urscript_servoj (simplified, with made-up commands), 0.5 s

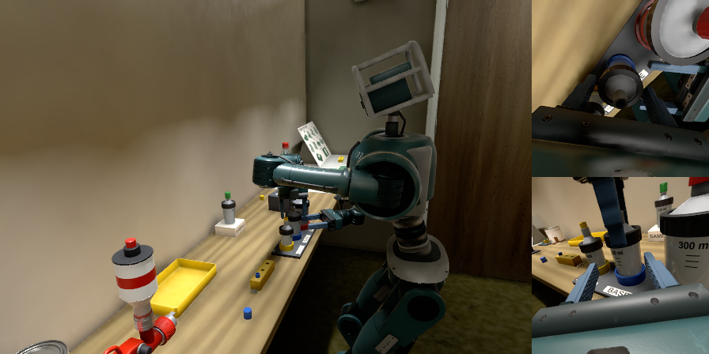R joints 15 58 -87 134 -81 -54 105, 313 -89 71, 86 51 0, 51 -86 0, 71. L joints 96 4 -99 97 -85 81 -154, 366 -70 108, 0 0 -100, -92 -40 0, 74. Torso joints 397. Base. Camera 66 1090 606, 32 -91 -28, -95 -32 -5
right: servoj([0.2651, 1.0143, -1.5151, 2.3425, -1.4134, -0.9484, 1.8407])
right: rq_move(91)
left: servoj([1.6795, 0.0618, -1.7212, 1.6891, -1.4761, 1.4113, -2.6879])
left: rq_move(83)
set_torso([0.397])
set_base([0.000, 0.000, 0.0000])

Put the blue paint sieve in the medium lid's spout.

right: servoj([0.2186, 1.2891, -1.6301, 2.2791, -1.9895, -1.0347, 2.2996])
right: rq_move(173)
left: servoj([1.7767, 0.1690, -1.6598, 1.7656, -1.3796, 1.4736, -2.5898])
set_torso([0.396])
set_base([0.000, 0.000, -0.0001])
